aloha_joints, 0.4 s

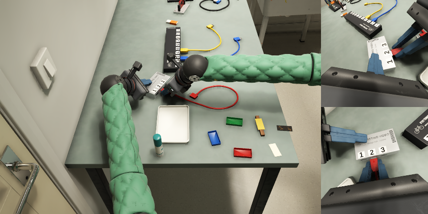R joints 53 39 -67 85 -136 50 -151, 960 -211 820, 60 21 -77, 33 -94 0, 20. L joints 49 -4 -29 49 64 -58 92, 1023 -170 843, 28 -78 -55, -91 -3 -42, 0. Torso joints 739. Camera 283 227 1580, 59 -35 -73, -59 -80 -9
[0.851, -0.065, -0.506, 0.858, 1.124, -1.006, 1.604, 0.00, 0.933, 0.679, -1.165, 1.486, -2.368, 0.874, -2.632, 0.18, 0.739]

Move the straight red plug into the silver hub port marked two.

[0.854, -0.071, -0.514, 0.832, 1.114, -1.002, 1.602, 0.00, 0.938, 0.667, -1.165, 1.462, -2.368, 0.860, -2.642, 0.00, 0.738]
